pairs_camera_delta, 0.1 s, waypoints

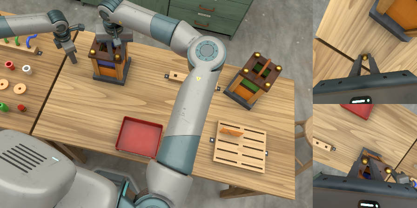R -160 -196 996, -8 40 91, -99 4 -10, 34. L -411 -223 1199, -7 40 91, 52 80 -31, 24. Base. Camera 1053, 8 -40 -91

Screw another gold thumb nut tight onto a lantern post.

R: position x=+0 y=-1 z=+0 rotation rx=+2.0 ry=-10.5 rz=-24.3 | L: position x=+0 y=+1 z=+1 rotation rx=+0.1 ry=+0.0 rz=+0.0 grip=-24 | base forward=+0 left=+0 turn_left=+0.0
